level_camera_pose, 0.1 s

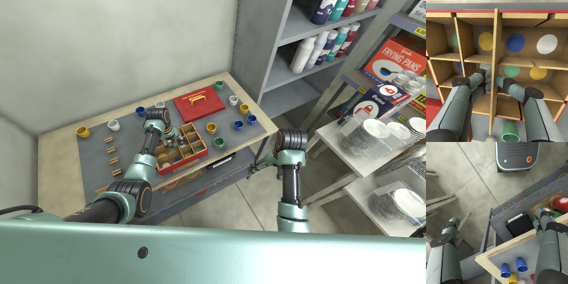R 230 667 276, 0 100 0, -100 0 4, 126, tips 0 -75 146, 12 74 147, -12 74 147. L -184 745 447, 11 99 7, -88 13 -45, 0, tips 0 5 141, 12 -8 146, -12 -8 146. Base. Camera 1678, 0 85 53, 100 0 0
R557667319500600500400500504126t500500500i500500500m500500500 L454686362511599507412513455000t500500500i500500500m500500500 B500500500

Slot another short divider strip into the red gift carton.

R557667320500600500400500504126 L454691362511599505412512454000t500484492i500518492m500519491
